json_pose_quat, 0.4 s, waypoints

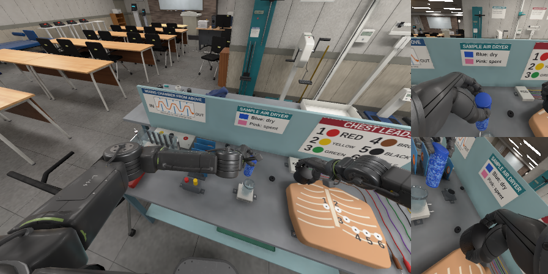R 447 -363 194, 0 0 -100, 96 27 0, 48, tips 12 9 105, 18 69 105, 4 70 106, -11 63 102, -23 65 92. L 474 -155 237, 7 -66 -75, -99 -10 -1, 28, tips 13 -18 104, 20 -58 105, 5 -58 105, -8 -35 48, -18 -35 43. Base. Camera 135 4 692, 70 5 -71, 7 -100 0
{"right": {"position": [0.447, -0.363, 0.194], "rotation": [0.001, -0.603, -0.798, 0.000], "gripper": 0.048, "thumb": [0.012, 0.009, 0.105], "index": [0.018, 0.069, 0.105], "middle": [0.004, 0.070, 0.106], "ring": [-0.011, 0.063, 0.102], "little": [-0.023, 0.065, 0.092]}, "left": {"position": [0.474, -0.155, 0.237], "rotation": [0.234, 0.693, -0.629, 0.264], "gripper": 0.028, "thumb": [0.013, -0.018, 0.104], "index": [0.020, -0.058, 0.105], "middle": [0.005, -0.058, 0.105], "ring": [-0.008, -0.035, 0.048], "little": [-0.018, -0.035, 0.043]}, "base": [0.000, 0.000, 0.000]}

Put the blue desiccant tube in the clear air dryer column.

{"right": {"position": [0.447, -0.362, 0.194], "rotation": [0.000, -0.603, -0.798, 0.002], "gripper": 0.033, "thumb": [0.013, 0.034, 0.100], "index": [0.017, 0.055, 0.103], "middle": [0.004, 0.061, 0.103], "ring": [-0.010, 0.061, 0.101]}, "left": {"position": [0.436, -0.163, 0.235], "rotation": [0.237, 0.689, -0.634, 0.261], "gripper": 0.013, "thumb": [0.015, -0.037, 0.099], "index": [0.019, -0.049, 0.103], "middle": [0.005, -0.049, 0.102], "ring": [-0.008, -0.034, 0.048]}}
